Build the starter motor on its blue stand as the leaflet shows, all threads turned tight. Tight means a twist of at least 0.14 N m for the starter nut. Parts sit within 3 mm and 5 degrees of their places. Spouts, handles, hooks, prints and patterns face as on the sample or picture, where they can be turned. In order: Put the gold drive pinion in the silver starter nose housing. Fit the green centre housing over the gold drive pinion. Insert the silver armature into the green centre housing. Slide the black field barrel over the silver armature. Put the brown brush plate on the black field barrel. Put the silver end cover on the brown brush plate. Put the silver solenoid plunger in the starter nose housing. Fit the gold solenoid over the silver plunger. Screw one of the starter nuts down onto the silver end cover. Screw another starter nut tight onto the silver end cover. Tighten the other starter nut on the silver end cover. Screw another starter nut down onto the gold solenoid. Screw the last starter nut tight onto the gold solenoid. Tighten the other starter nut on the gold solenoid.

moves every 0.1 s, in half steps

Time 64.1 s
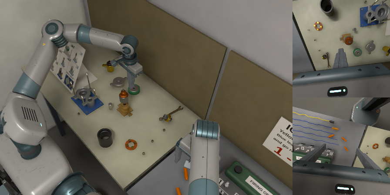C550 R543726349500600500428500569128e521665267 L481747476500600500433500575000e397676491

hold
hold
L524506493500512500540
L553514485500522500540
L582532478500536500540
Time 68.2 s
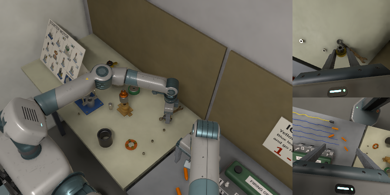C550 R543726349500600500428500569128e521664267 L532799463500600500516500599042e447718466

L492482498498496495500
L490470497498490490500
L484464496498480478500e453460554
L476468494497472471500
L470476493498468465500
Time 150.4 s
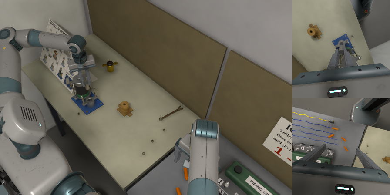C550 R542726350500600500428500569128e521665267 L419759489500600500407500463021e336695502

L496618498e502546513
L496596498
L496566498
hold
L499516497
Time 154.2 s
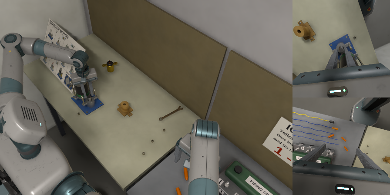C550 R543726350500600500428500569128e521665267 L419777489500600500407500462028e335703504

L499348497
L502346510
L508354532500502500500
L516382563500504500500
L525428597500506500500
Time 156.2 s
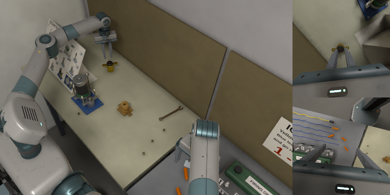C550 R543726350500600500428500569128e521665267 L440772563500600499404500472028e376707506

hold
L496500503
hold
hold
L499522506500500500534e517506498
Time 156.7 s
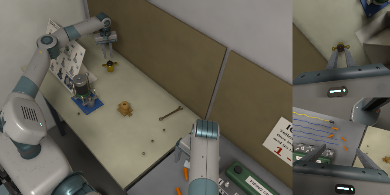C550 R543726350500600500428500569128e521665267 L440773564500600500404500472028e377707506

L502546510e522520498
L501566512500502500500
L502572510
L500566504
L499552502
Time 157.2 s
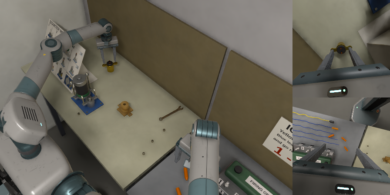C550 R543726350500600500428500569128e521665267 L441785566500600500404500473062e379712507

L498534499
hold
hold
hold
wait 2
L499498497500500500460
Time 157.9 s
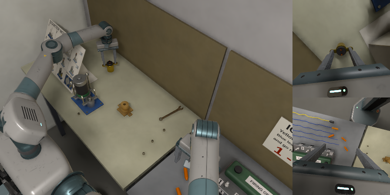C550 R543726350500600500428500569128e521665267 L441788566500600500404500473062e379714507

L499498497500500500460
L499498497500500500460
L498498499500500500461
hold
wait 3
L497486496
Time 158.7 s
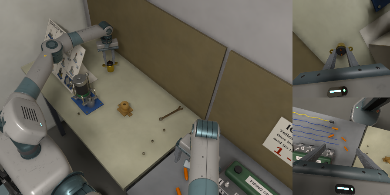C550 R543726350500600500428500569128e521665267 L441788566500600500404500473039e379714507

L497462496501498498500
L494432481501494498500
L487402457501490498500
L479382430500486500500e431436497
L472380408500482500500e420430496
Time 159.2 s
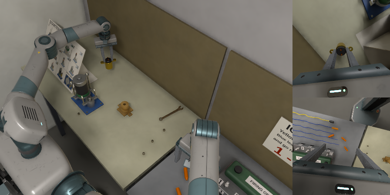C550 R543726350500600500428500569128e521665267 L439775560500600501405500468039e373708507

L470384395500482500500e418432493
L468392390498482499500e422438490
L467394387498482499500
L467394387498480499500
L466392385498480499500
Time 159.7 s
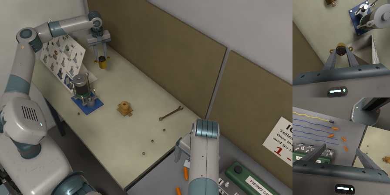C550 R543726350500600500428500569128e521665267 L433756540500600501410500457039e356697505

L466392385500480500500
L466396385500482500500
L466400380500482500500e457452479
L466408377498482499500e457456479
L462416371497482501500e459458478
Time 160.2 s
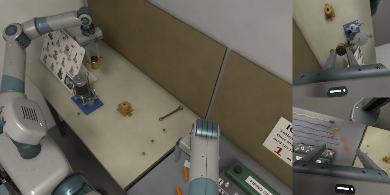C550 R543726350500600500428500569128e521665267 L427738518500600501416501446039e346688502

L462430367497482501500e461464479
L460446363499482502500e463468480
L462480367500482500500e463482485
L466524377500480500500e465500493
L471570405498482499500e470522502
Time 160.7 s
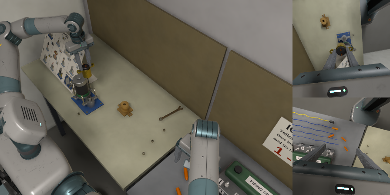C550 R543726350500600500428500569128e521665267 L421732496500600501422501437039e338683498

L481608438e481540510
L490628468497492501500e489552517
L496634486e497556519
L498622492e500552518
L498598495e500540513
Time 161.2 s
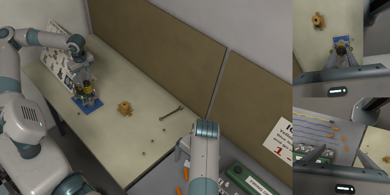C550 R543726350500600500428500569128e521665267 L419758489500600501426500433039e335692501

L497568494
L497536496
hold
hold
hold
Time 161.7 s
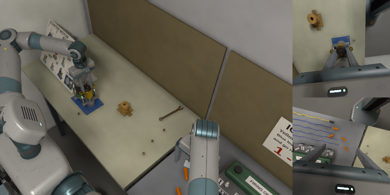C550 R543726350500600500428500569128e521665267 L419765489500600500426500433039e335696502

hold
L499500497
L499506497498502499500
L499514497
L499520497
L499524497
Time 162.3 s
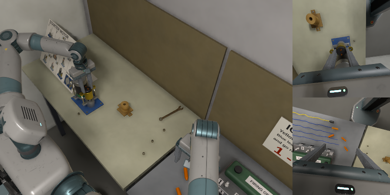C550 R543726350500600500428500569128e521665267 L419767489500600500425500433039e335697502

L499524497
L499526497
L498526499
L498520499
L496514498
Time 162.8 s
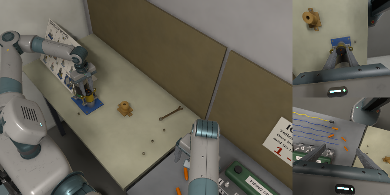C550 R543726350500600500428500569128e521665267 L419773489500600499425500433039e335700503

hold
hold
L499498497
hold
hold
L498494499
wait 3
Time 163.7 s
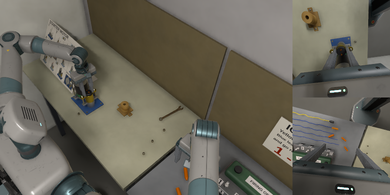C550 R543726350500600500428500569128e521665267 L419774489500600499425500433039e335700503

L498498499500500500510
L498498499500500500506
hold
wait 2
L499500497
L499490497
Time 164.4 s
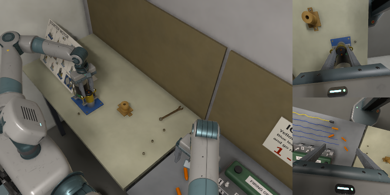C550 R543726350500600500428500569128e521665267 L419774489500600499425500433045e335700503

L499462497
L507430495503502499500
L530402486503508499500
L557402474501512498500
L591430460500516500500e603444503
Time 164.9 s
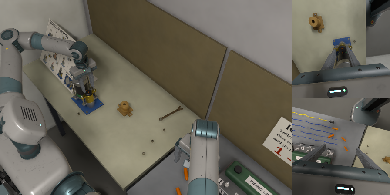C550 R542726350500600500428500569128e521665267 L422762487501600500424501435045e338695503

L617468451500518500500e631452504
L631504445500518500500e650466503
L635528443500518500500e654482500
L636540441500518500500
L636544441500520500500
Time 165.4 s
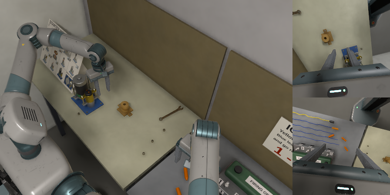C550 R543726350500600500428500569128e521665267 L446762478499600500417500445045e365688503

L636544441499520497500
L635544443499520497500
L637544444499518497500e648522470
L637544444501518498500e648524461
L637546444501518498500e644528454
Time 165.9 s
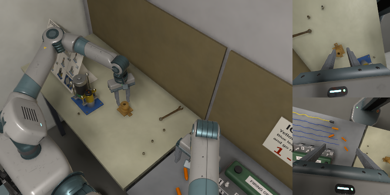C550 R543726350500600500428500569128e521665267 L472770467499600500410499456045e394691498

L635546443501518498500e641534448
L635546443499518497500e635538443
L634544444499518497500
L636544445501518498500
L636544445501518498500
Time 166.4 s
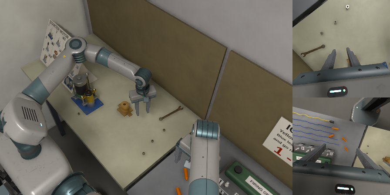C550 R543726349500600500428500569128e521665267 L498779456499600499406499467045e420698487

L634544444501518498500
L623544448502518496500e611552412
L602546457502516496500e593546418
L575542470502512496500
L545530483
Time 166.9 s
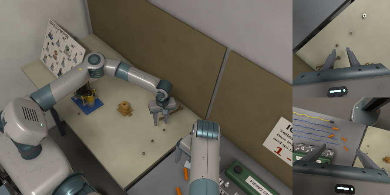C550 R543726349500600500428500569128e521664267 L520787447499600500403499477045e441707472

hold
hold
hold
hold
L501516498498502499487
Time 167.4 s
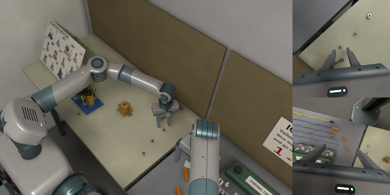C550 R543726349500600500428500569128e521664267 L524790446500600500402500479045e443709469

L505534498
L506550497498504499500
L507554499500504500500
L503550499
L501540498
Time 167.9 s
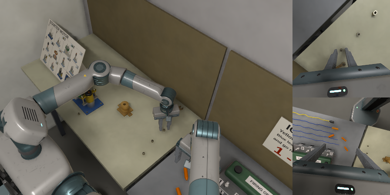C550 R543726349500600500428500569128e521664267 L526799446500600500402500481032e445715468

hold
L498512499
hold
hold
hold
hold
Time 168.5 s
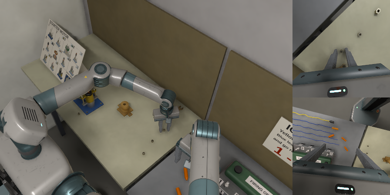C550 R543726349500600500428500569128e521664267 L526802446500600500402500481032e445717468

L496498498500500500468
hold
hold
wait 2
L497498501
L497484501
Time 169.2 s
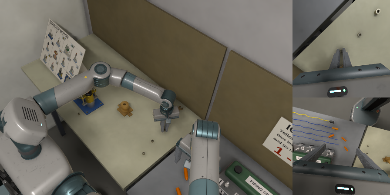C550 R543726349500600500428500569128e521664267 L526802446500600500402500481012e445717468

L495458502501498498500
L478430507501496498500e483456516
L452410518500492500500e458436537
L419406529500488500500e435428558
L393414540499486502500e413430574
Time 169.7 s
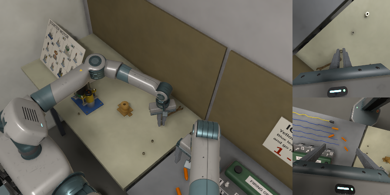C550 R543726349500600500428500569128e521664267 L519789448501600501403501477012e440708473

L374426546497484501500e397438583
L365434548497484501500
L361438548499484502500
L361438548499484502500
L361438548499484502500
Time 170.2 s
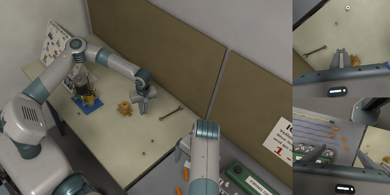C550 R543726350500600500428500569128e521664267 L494776457501600500406501467012e418697488

L361438548499484502500e371458556
L360438550499484502500e368458548
L360440550499486502500e365460541
L360440550499486502500
L360440550499486502500
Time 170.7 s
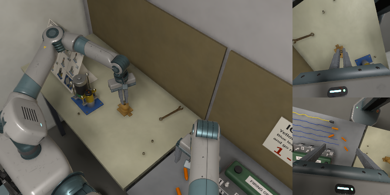C550 R543726349500600500428500569128e521665267 L469765467501600500409501458012e392689498

L360438550499484502500
L360438550501484503500
L361438548499484502500
L360440550501484503500
L360440550499484502500e354494497
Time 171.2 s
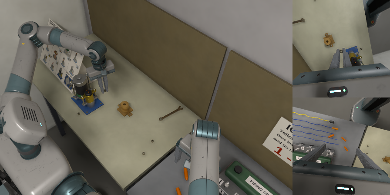C550 R543726350500600500428500569128e521665267 L443754476501600500414501449012e364686502

L360440550499484502500
L362438551499486502500
L361438548501486503500
L360444550501486503500
L360454550501484503500
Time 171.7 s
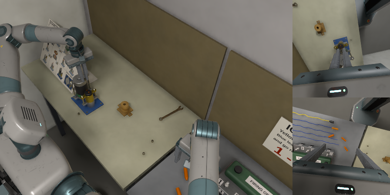C550 R543726350500600500428500569128e521665267 L420743485501600500419501442012e336687500

L365484548499484502500
L379522544499484502500
L405554533500486500500
L439570522
L468560510502494501500e465534493
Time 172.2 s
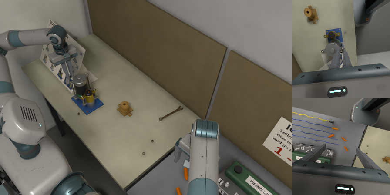C550 R542726350500600500428500569128e521665267 L399747493501600500425501434012e316699496

L485538503e484514496
hold
L496504498
hold
hold
hold
